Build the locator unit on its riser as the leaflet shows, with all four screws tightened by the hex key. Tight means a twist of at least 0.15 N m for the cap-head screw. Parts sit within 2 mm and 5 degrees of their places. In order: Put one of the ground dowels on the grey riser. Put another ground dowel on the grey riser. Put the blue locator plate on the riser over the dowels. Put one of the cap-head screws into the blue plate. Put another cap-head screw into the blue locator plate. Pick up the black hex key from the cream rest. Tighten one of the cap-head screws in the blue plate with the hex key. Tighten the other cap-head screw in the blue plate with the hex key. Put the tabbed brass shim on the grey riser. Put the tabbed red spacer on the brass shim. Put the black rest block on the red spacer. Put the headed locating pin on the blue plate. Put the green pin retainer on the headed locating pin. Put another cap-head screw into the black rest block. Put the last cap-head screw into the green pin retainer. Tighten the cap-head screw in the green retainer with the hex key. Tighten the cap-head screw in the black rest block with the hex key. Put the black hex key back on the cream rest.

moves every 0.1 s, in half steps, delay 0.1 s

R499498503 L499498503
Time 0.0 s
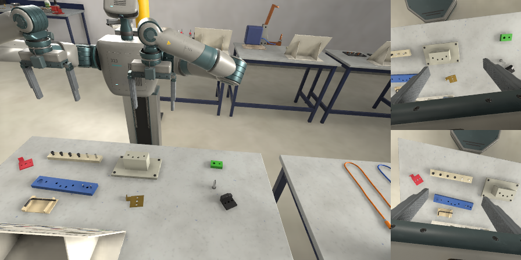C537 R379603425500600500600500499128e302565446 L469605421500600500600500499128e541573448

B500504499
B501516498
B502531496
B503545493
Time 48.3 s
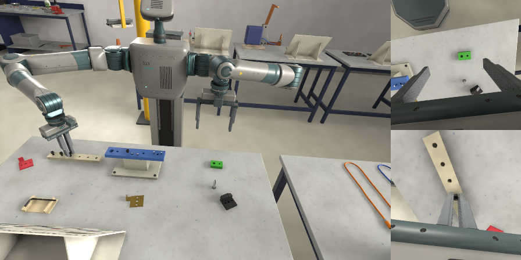C537 R367675426500600500446500416012e305596482 L529633430500600500600500495128e606581463

R499478503499498498500
R501454502499494498500
R515424500500472500500e505464491
R533404496500448500500
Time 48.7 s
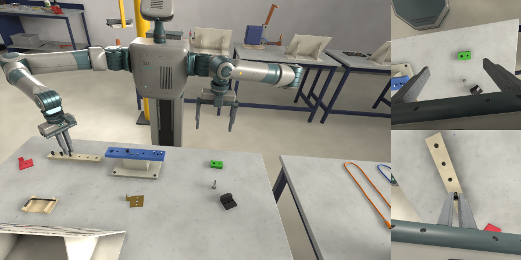C537 R367671426500600500448500415012e304595483 L529633430500600500600500495128e606581463

R564402492501420502500
R589416489501402502500
R606440489500392500500
R611458489502390499500e562472412
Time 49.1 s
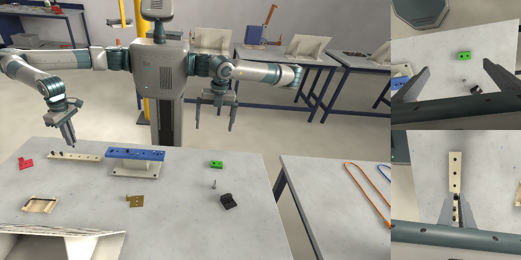C537 R378656424500600500491500400012e308588476 L529633430500600500600500495128e606582463

R608472488502390499500
R605478487500388500500
R604482488500388500500
R600482489499388498500
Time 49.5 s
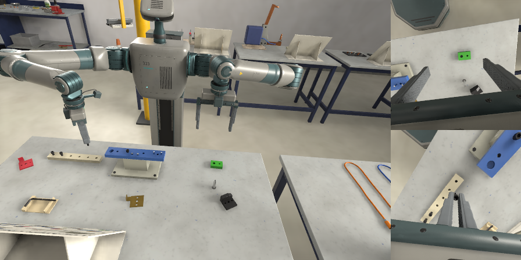C537 R396652422499600500553500415012e319584462 L529633430500600500600500495128e606581463

R598484490499388498500e574490430
R598484490499388498500
R600484489500388500500
R602484488500388500500
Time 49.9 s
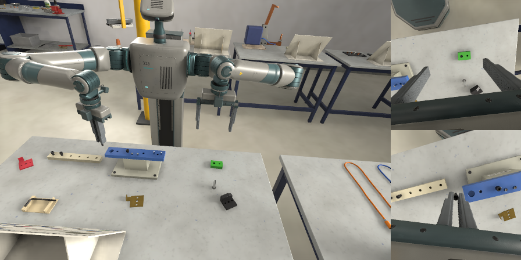C537 R413649420500600500593500464012e331583450 L529633430500600500600500495128e606581463

R605482487500388500500
R607482486499388498500e594496441
R614482485499388498500
R620482485499390498500
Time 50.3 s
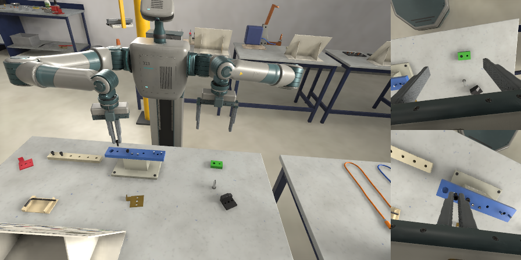C537 R430646417500600500596500528012e346582439 L529633430500600500600500495128e606581463

R621486487500402500500
R613492488500416500500
R587506490499440498500
R557518495499460498500
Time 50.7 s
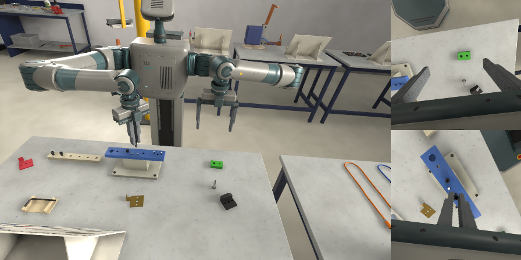C537 R450645415499600501566500575012e365582431 L530633430500600500600500495128e606581463

R525518498497480499500
R507510501
R501502502
hold
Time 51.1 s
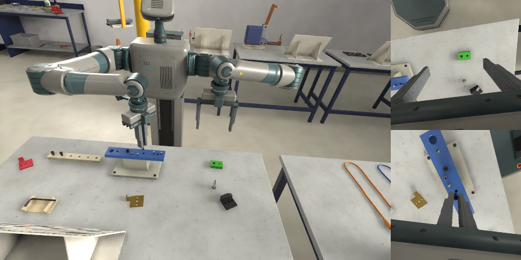C537 R456647414500600500556500583012e372584428 L529633430500600500600500495128e606581463

hold
hold
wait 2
R495498502
hold
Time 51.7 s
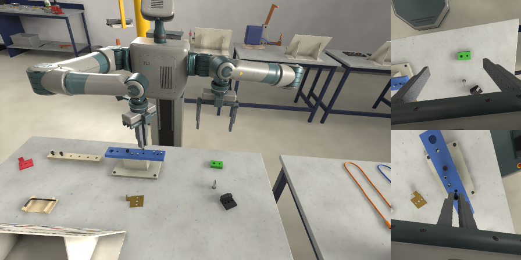C537 R456647414500600500556500583012e372584428 L530633430500600500600500495128e606581463

hold
R497498503
hold
hold
R497512503
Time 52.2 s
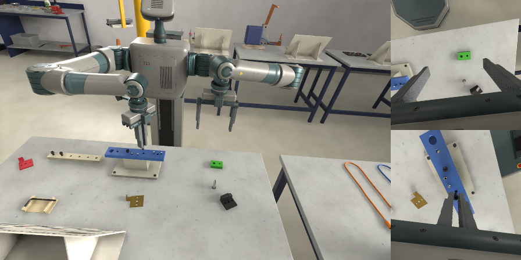C537 R455647414500600500556500583012e372584428 L530633430500600500600500495128e606581463

R499524503
R499530503
R499528503
R497522503
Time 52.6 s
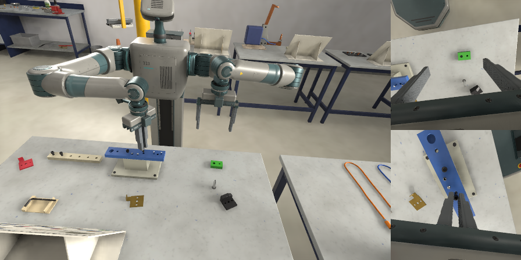C537 R455651414500600500556500583012e372586428 L530633430500600500600500495128e606581463

R497516503
hold
R498504501
hold
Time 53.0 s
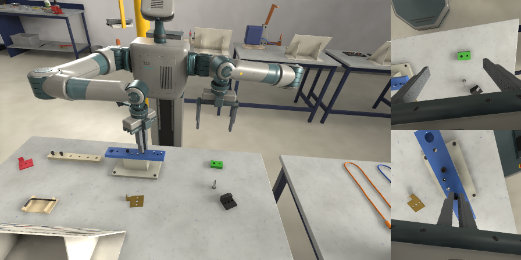C537 R455654415500600500556500583012e371588428 L529633430500600500600500495128e606581463

hold
hold
R497506503
R497512503
R497516503
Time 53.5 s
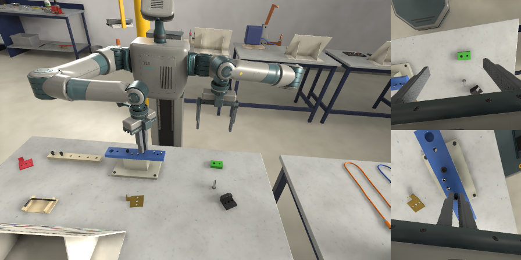C537 R455655414500600500556500583012e372588428 L530633430500600500600500495128e606581463

R499512503e502506499
hold
R499502503
hold
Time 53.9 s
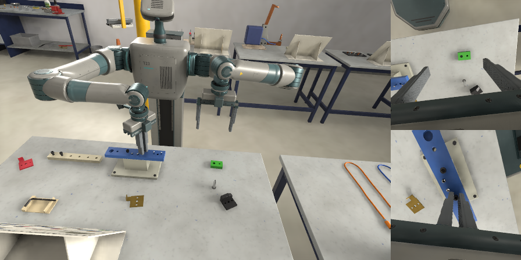C537 R455657414500600500556500583012e371589428 L529633430500600500600500495128e606581463

hold
R499502503500544500500
R499502503499592498500
R499502503499628498500e498494501
R498500501499640498500
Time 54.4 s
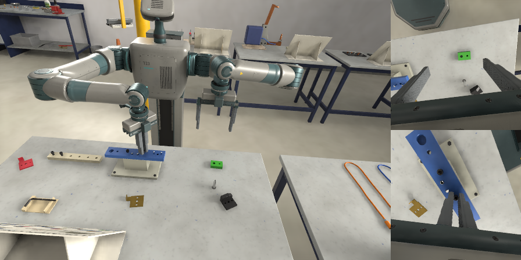C537 R455657414500600500572500570012e371589428 L529633430500600500600500495128e606581463

R496500502500644500500
R496500502500644500500
R496500502500646500500
R496500502500644500500e498492501
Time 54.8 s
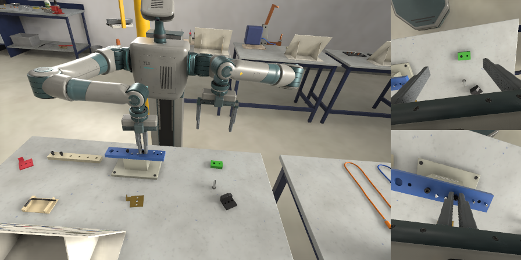C537 R455657414500600500600500496012e371588428 L530633430500600500600500495128e606581463

R496500502500646500500
R496500502500644500500
R496500502500646500500
R496500502500644500500e503488501
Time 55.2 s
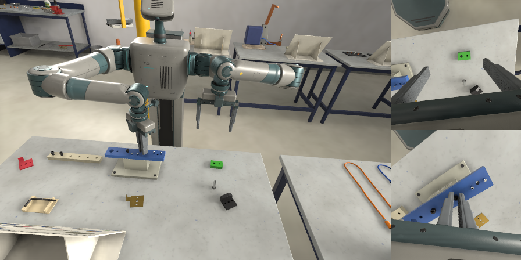C537 R456657414500600500565500424012e371586428 L530633430500600500600500495128e606581463

R495500502500644500500
R495500502498644501500
R495500502498644501500
R495500502500644500500
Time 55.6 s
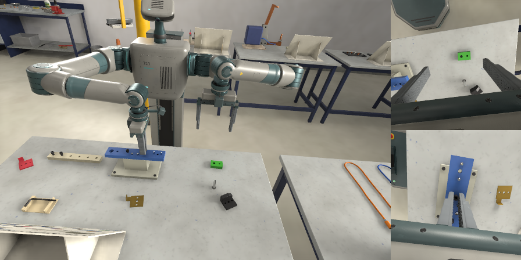C537 R456657414501600500487500401012e371584428 L530633430500600500600500495128e606581463

R495500502500644500500e503486501
R495500502501644502500
R495500504501644502500
R495500504501644502500
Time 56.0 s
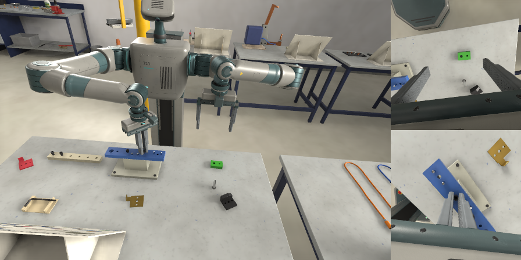C537 R456657414501600500418501442012e371582429 L530633430500600500600500495128e606581463

R495500504500646500500
R495500504500644500500e507482501
R495500504501644502500
R495500504501644502500
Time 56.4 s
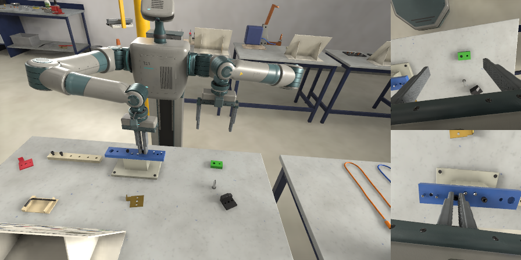C537 R455657414501600500402501522012e371579429 L530633430500600500600500495128e606581463

R495500504501644502500
R497500503500638500500
R497500503500598500500
R497500503500554500500
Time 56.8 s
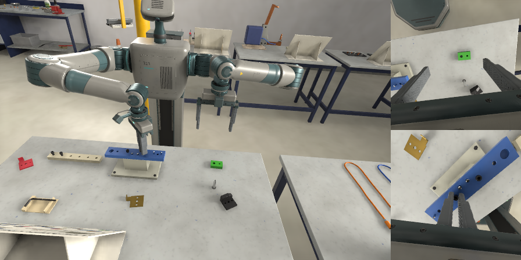C537 R455657414500600500449501586012e372576429 L530633430500600500600500495128e606581463

hold
hold
hold
hold
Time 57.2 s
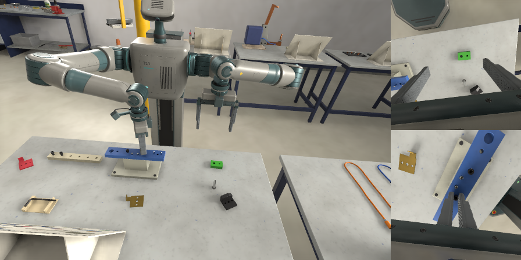C537 R455657414500600499471501596012e372575429 L530633430500600500600500495128e606581463

R497500503500500500515
R497500503500500500513
hold
hold
R498486501500496500500
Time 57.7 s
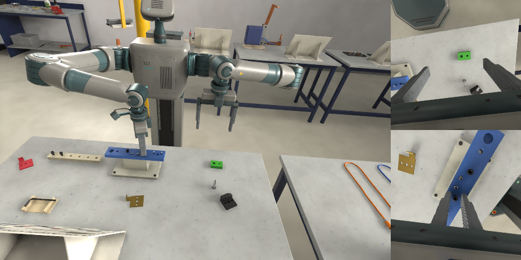C537 R455657414500600500471500596025e372576429 L529633430500600500600500495128e606581463

R496464500500492500500
R476450489500476500500
R442446473500454500500
R410464454500432500500
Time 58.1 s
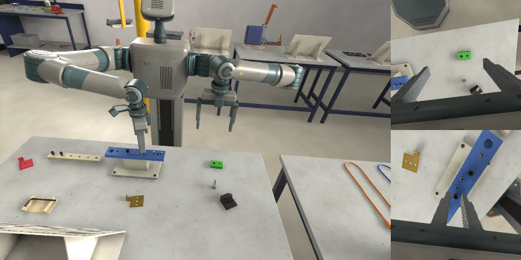C537 R454652413500600500464500593025e371573430 L530633430500600500600500495128e606581463

R389486441500412500500
R383506437500400500500e420530526
R383516437501392502500e430534524
R389520441501388502500e433530527
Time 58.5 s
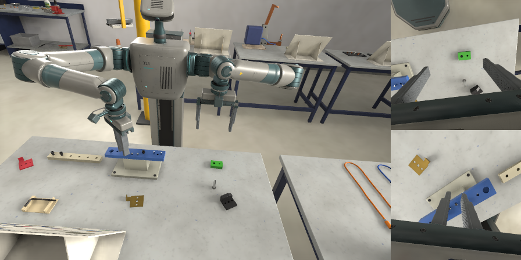C537 R436650403501600500424500565025e358575434 L529633430500600500600500495128e606581463

R393518444498386501500
R395520445498386501500
R398518446498386501500
R398518446500386500500
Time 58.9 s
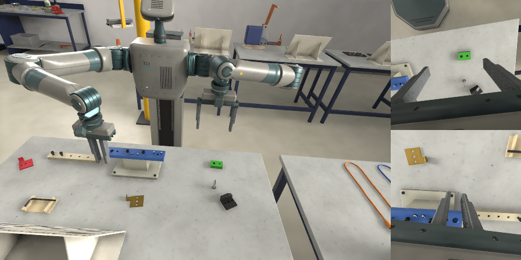C537 R419653393500600500400500505025e347580439 L530633430500600500600500495128e606581463

R400518445500386500500
R397520444500386500500
R397518444498388501500
R393520444498392501500
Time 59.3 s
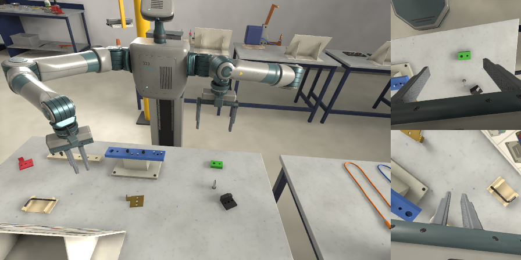C537 R402656384500600501418501443025e341585442 L529633430500600500600500495128e606581463

R389520441498394501500
R389524440498400501500e491518504
R392528442498410501500
R405530448498426501500
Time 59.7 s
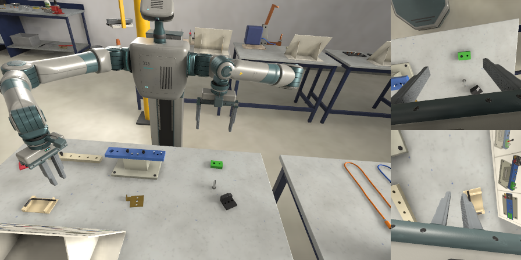C537 R384660373500600501465501406025e337589444 L529633430500600500600500495128e606581463

R429536463498448501500
R457534477498468501500
R481524491498484501500
hold
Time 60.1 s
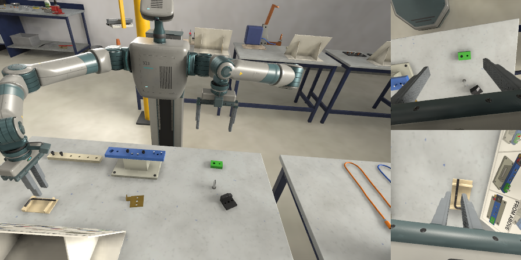C537 R372666367500600500493500400025e336593445 L529633430500600500600500495128e606581463

hold
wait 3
R501498502
R503498501
hold
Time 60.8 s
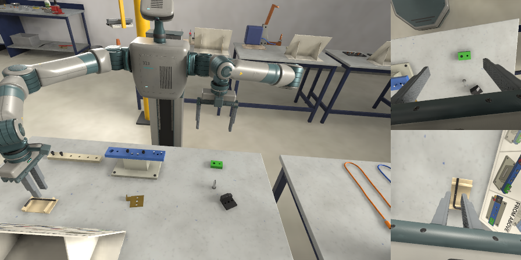C537 R372667367500600500495500400025e336594445 L529633430500600500600500495128e606581463

hold
hold
R499502503
R501518502
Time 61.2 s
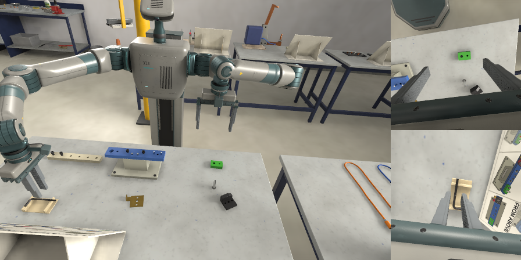C537 R372667366500600500495500400025e337594444 L529633430500600500600500495128e606581463

R502538504
R502552504
R501554502
R501546502
